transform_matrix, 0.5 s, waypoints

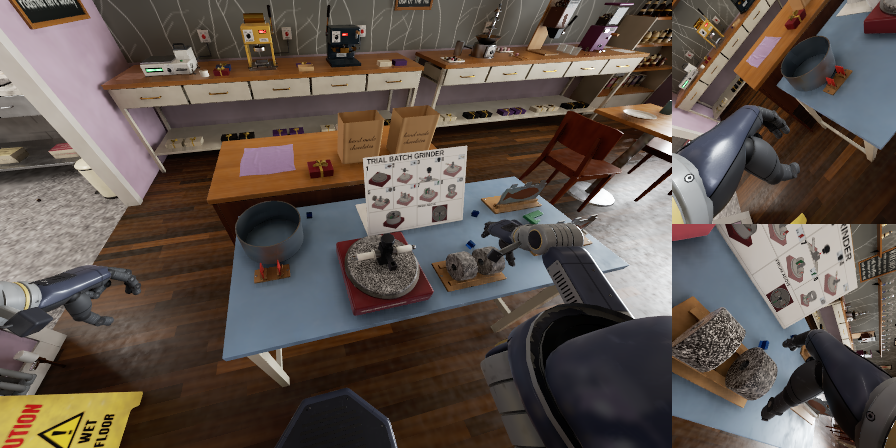R 418 -605 128, 0 -42 -91, 100 -1 0, 96, tips 15 -12 123, 24 103 125, 6 107 125, -10 40 66, -21 40 59. L 397 380 238, 0 0 -100, -94 34 0, 49, tips 15 -15 125, 24 -79 125, 6 -79 125, -10 -40 66, -21 -39 60. Base. Camera 110 -18 691, 67 -15 -73, -21 -98 0
right matrix: 0.006 1.000 -0.004 0.418 0.908 -0.007 -0.418 -0.605 -0.418 -0.001 -0.908 0.128; gripper: 0.096; thumb: 0.015 -0.012 0.123; index: 0.024 0.103 0.125; middle: 0.006 0.107 0.125; ring: -0.010 0.040 0.066; little: -0.021 0.040 0.059
left matrix: -0.345 -0.939 -0.004 0.397 -0.939 0.345 -0.001 0.380 0.003 0.003 -1.000 0.238; gripper: 0.049; thumb: 0.015 -0.015 0.125; index: 0.024 -0.079 0.125; middle: 0.006 -0.079 0.125; ring: -0.010 -0.040 0.066; little: -0.021 -0.039 0.060
base: 0.000 0.000 0.000

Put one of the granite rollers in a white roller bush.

right matrix: 0.006 1.000 -0.003 0.418 0.908 -0.007 -0.418 -0.606 -0.418 -0.001 -0.908 0.061; index: 0.024 0.105 0.125; little: -0.021 0.040 0.060
left matrix: -0.345 -0.939 -0.003 0.397 -0.939 0.345 -0.003 0.380 0.004 0.002 -1.000 0.238; gripper: 0.050; thumb: 0.015 -0.014 0.125; middle: 0.006 -0.079 0.126; ring: -0.010 -0.040 0.065
